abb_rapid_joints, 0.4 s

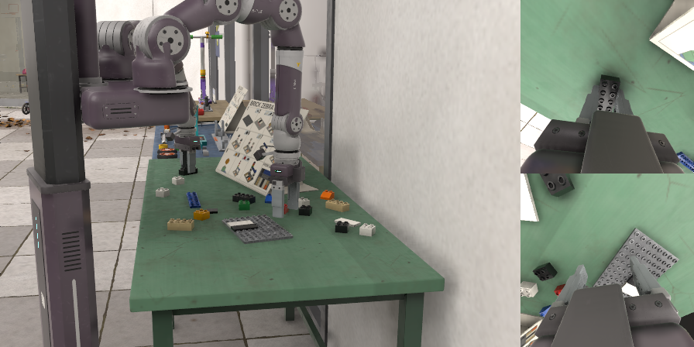R joints -1 59 23 100 -9 -1 66, 384 -183 54, -1 0 -100, -83 -56 1, 80. L joints 47 85 11 47 1 36 -32, 405 557 20, 1 0 -100, 27 -96 0, 31. Torso joints 798. Base. Camera -386 -1476 480, 46 86 -22, 88 -47 0
T_ROB_R: MoveAbsJ [-0.8,59.2,22.9,99.7,-9.3,-1.2,65.9], vmax, fine, tool0;
T_ROB_R: g_MoveTo 79.9;
T_ROB_L: MoveAbsJ [47.0,85.4,11.2,46.6,0.5,36.4,-31.8], vmax, fine, tool0;
T_ROB_L: g_MoveTo 30.5;
Set_torso [797.6];
Set_base [0.0,0.0,0.0];

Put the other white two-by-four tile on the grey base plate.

T_ROB_R: MoveAbsJ [1.8,64.6,15.4,90.5,0.4,10.0,24.2], vmax, fine, tool0;
T_ROB_L: MoveAbsJ [47.0,83.6,13.1,46.2,0.5,36.7,-31.8], vmax, fine, tool0;
T_ROB_L: g_MoveTo 0.1;
Set_torso [791.9];
